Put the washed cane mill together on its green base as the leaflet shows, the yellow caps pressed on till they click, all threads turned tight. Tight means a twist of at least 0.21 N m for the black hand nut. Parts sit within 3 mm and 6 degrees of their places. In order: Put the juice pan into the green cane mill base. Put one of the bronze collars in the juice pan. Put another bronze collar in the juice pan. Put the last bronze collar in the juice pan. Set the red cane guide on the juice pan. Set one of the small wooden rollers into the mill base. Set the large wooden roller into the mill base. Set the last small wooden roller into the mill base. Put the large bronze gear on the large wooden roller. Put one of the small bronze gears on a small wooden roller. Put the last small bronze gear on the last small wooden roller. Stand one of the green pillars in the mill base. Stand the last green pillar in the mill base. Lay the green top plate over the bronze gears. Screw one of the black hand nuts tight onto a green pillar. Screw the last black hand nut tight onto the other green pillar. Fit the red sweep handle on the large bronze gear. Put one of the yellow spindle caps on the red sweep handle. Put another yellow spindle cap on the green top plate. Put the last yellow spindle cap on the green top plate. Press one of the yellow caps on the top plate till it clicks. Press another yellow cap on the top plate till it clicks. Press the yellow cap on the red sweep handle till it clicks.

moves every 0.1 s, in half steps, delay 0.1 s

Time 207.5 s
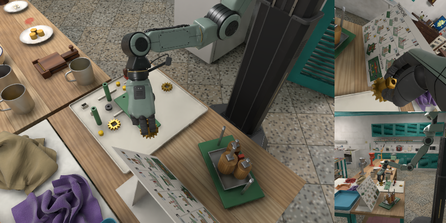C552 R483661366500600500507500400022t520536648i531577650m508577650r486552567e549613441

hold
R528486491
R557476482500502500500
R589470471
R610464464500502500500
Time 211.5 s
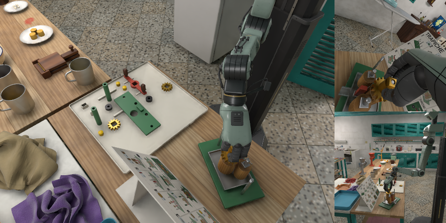C552 R552664343501600499497499400022t521536648i531577650m508577650r486552567e584625450

hold
R501498502
R501502502500498500500
R501504502
R500506500
R500506500
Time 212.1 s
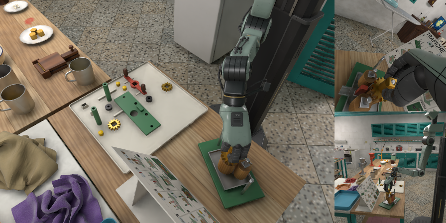C552 R552665343501600499498499400022t520536648i531577650m508577650r486552567e584625450

R501506502
R501506502
R500506500
R500504500
hold
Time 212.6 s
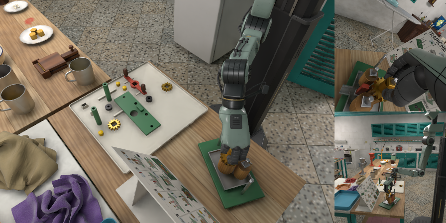C552 R552668343501600499498499400022t520536648i531577650m508577650r486552567e584625451

hold
R501498502t502523493i498487496m500488496
Rt500508498i499496499m500496499
Rt500499500i500501500m500501500
hold
Ri500501500
Rt500500499i500501500m500500499
Rt500498500i500503500m500502500
R500496500t500493500i499506500m500506500r500499504
R500480500m500507499r500499506
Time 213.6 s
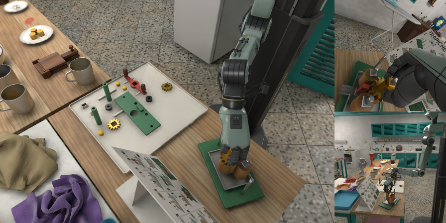C552 R553668343501600498498498400028t520533648i531580650m508580650r486552567e584625451

R500464500t500496500m500504499r500499507
R500450500i500500499m500501500r501499507
R500444500m500498500r501499506
R500450500r501498505
R500466500m500499500r500499503
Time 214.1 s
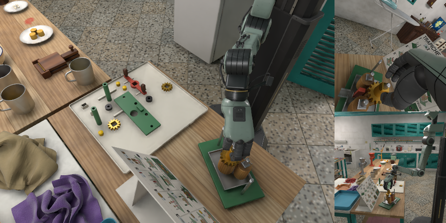C552 R553658343501600498498498400038t520528648i531584650m508585650r487550577e583625449

R500482500
hold
hold
hold
Rt500499500i500502501m500499500
Rt499491502i498513503m499490496
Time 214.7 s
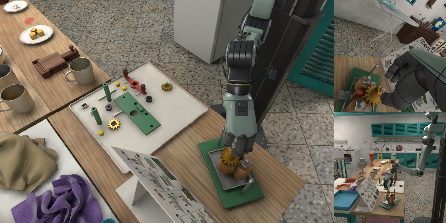C552 R553653343501600498498498400038t520528648i531584649m508584650r487549580e582624447

Rt500476503i496527503m498477475
Rt500468500i494534499m499470453
Rt501469497i494527496m501480450
Ri492515496m501494470
Rm501498489
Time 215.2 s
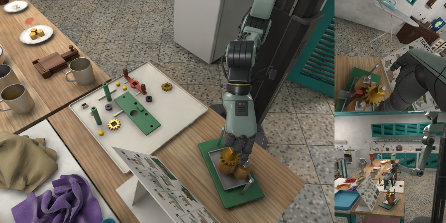C552 R553653343501600498498498400075t520493649i524621650m507553599r487549580e582624447

Rt500497499i497502499m501499494
hold
R493504514t500507501i500497501m500500496
R482514538499498503500t500511501i500496501
R469524566499496506500t500513501i500494501
